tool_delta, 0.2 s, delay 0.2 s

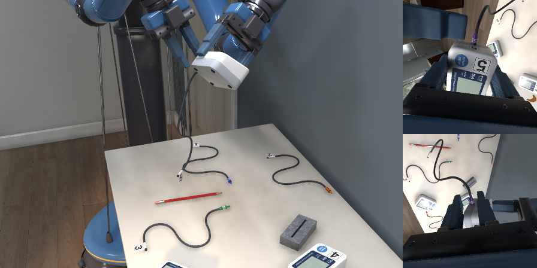R -33 325 941, 44 90 -3, 79 -37 49, 28. L 24 326 898, -60 63 -49, 68 73 11, 74. Base. Camera 713, -1 48 88, 100 3 0

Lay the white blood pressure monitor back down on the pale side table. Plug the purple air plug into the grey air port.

R531489457497483499500 L492510500484493476490 B500500500
